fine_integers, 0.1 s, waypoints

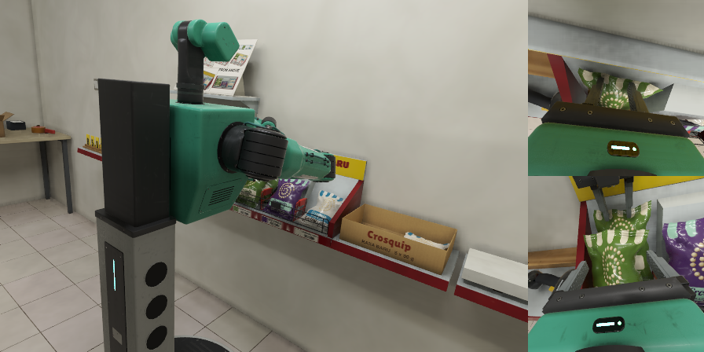R 563 153 103, 93 11 -34, 11 -99 0, 110. L 699 152 130, 27 0 -96, 1 -100 0, 44. Base. Camera -554 -712 496, 78 57 -26, 60 -79 8
56287,15277,10263,-25196,-1443,-17615,10983,69946,15204,12968,31099,169,4235,4445,0,0,0

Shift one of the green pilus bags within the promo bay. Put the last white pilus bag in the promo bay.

54593,14900,11669,-26160,-1052,-16404,11000,70057,15301,12902,31151,148,4139,4448,-5,4,-1
